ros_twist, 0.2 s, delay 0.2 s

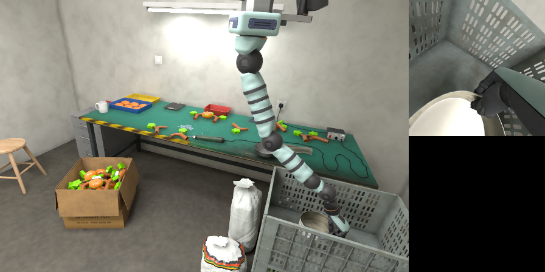R 409 -329 690, -12 9 -99, 77 -62 -15, 0, tips 15 40 123, 21 53 125, 5 51 124, -12 43 56, -28 41 51. Base. Camera -349 -986 1544, 15 89 -44, 99 -14 5

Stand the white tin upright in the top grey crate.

twist: {linear: {x: -0.003, y: -0.001, z: -0.097}, angular: {x: 0.00, y: 0.00, z: 0.00}}
gripper: {position: 0.000}
thumb: {thumb_x: 0.000, thumb_y: 0.000, thumb_z: 0.000}
index: {index_x: 0.000, index_y: 0.000, index_z: 0.000}
middle: {middle_x: 0.000, middle_y: 0.000, middle_z: 0.000}
ring: {ring_x: 0.000, ring_y: 0.000, ring_z: 0.000}
little: {little_x: 0.000, little_y: 0.000, little_z: 0.000}
cmd_vel: {linear: {x: 0.000, y: 0.000}, angular: {z: 0.00}}
